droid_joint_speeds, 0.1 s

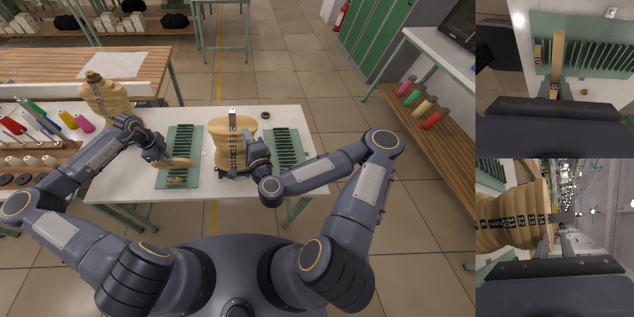R joints 31 72 68 143 6 -92 10, 458 -40 317, 96 25 -8, 8 0 100, 23. L joints 61 74 85 95 100 -85 -59, 490 278 137, 3 -26 -97, 100 -1 4, 16. Torso joints 536. Base. Camera 45 -1 790, 56 -2 -83, -3 -100 0

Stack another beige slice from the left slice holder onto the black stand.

[0.53, -0.40, 0.99, 0.11, 1.41, 0.31, -0.21, 0.71, 0.12, -0.29, 0.49, 0.44, -0.07, 0.22, 0.35, 1.00, -0.037, 0.000, 0.000, 0.00]
